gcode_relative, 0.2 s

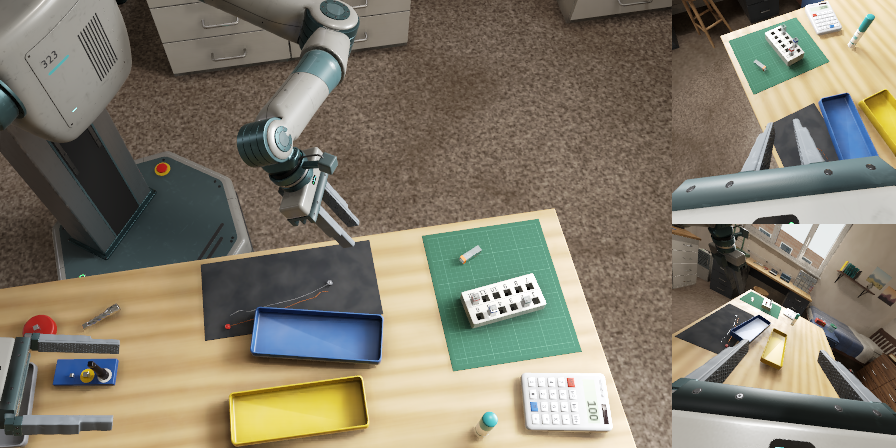R 501 -462 216, 81 49 -33, 58 -74 34, 128. L 685 -27 119, 52 7 -85, 27 -96 9, 35. Camera 963 -528 1221, -24 40 -88, 89 46 -4

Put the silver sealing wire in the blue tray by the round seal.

T2 G91 G1 X-2.4 Y-20.5 Z-19.4 A0.7 B2.6 C7.4 S34.8
